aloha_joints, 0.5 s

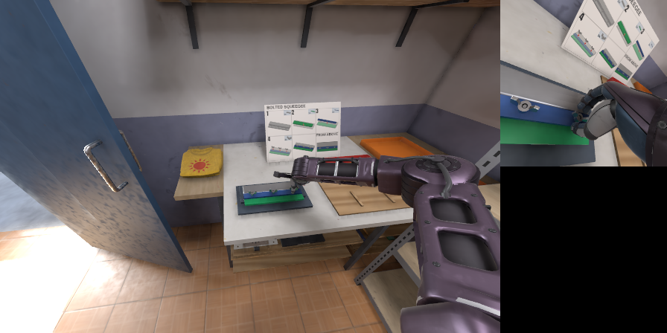R joints 97 46 -120 93 53 -59 90, 587 -255 58, 0 0 -100, 90 -44 0, 25, tips 13 20 104, 20 58 105, 5 59 105, -8 35 53, -18 33 48. Torso joints 666. Base. Camera 137 -14 549, 78 -11 -62, -14 -99 0
[1.700, 0.805, -2.090, 1.615, 0.925, -1.027, 1.576, 0.31, 0.013, 0.020, 0.104, 0.020, 0.058, 0.105, 0.005, 0.059, 0.105, -0.008, 0.035, 0.053, -0.018, 0.033, 0.048, 0.666, 0.000, 0.000, 0.000]

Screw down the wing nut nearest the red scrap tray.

[1.774, 0.916, -2.077, 1.695, 1.007, -0.897, 1.240, 0.31, 0.013, 0.021, 0.104, 0.020, 0.058, 0.105, 0.005, 0.058, 0.105, -0.008, 0.035, 0.055, -0.018, 0.033, 0.050, 0.666, 0.000, 0.000, 0.000]
